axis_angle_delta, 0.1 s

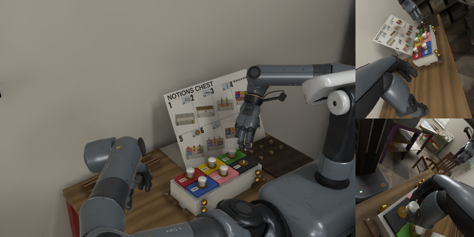R 514 -207 166, 0 0 -100, -46 89 0, 21, tips 17 28 124, 25 67 125, 6 65 124, -13 42 58. L 438 261 209, 1 0 -100, -52 85 0, 66, tips 17 -6 124, 27 -88 125, 6 -88 125, -13 -40 67. Base. Camera -333 623 936, 73 -47 -50, -54 -84 0

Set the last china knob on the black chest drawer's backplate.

right position: -0.2 1.4 -2.5; rotation: 0.15 0.03 0.99 3.7; gripper: 0.6; thumb: 0.1 0.8 -0.2; index: 0.0 -0.4 -0.1; middle: 0.0 -0.4 -0.1; ring: 0.0 0.0 0.0
left position: 0.0 -0.1 0.0; gripper: 6.6; thumb: 0.0 0.0 0.0; index: 0.1 -0.1 0.0; ring: 0.0 0.0 0.0
base: 0.0 0.0 0.0
